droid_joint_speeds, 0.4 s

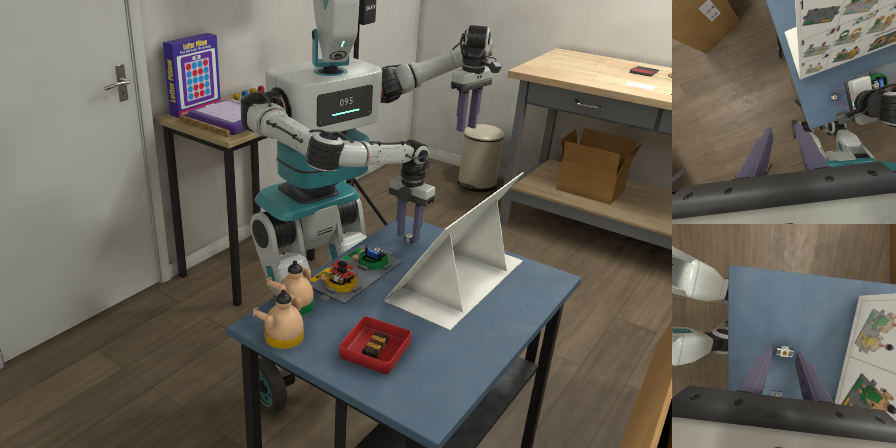R joints 87 1 -101 91 87 -79 -13, 382 65 29, 1 0 -100, 98 22 0, 43. L joints 130 62 -98 112 -61 108 -124, 360 290 314, 0 0 -100, 6 -100 0, 42. Torso joints 362. Base. Camera 1621 -1161 979, -70 54 -47, 60 80 2

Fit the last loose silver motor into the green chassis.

[-0.02, 0.00, -0.01, -0.01, -0.01, 0.02, -0.01, 0.66, 0.00, 0.00, 0.00, 0.00, 0.00, 0.00, 0.00, 0.67, 0.000, 0.000, 0.000, 0.000]
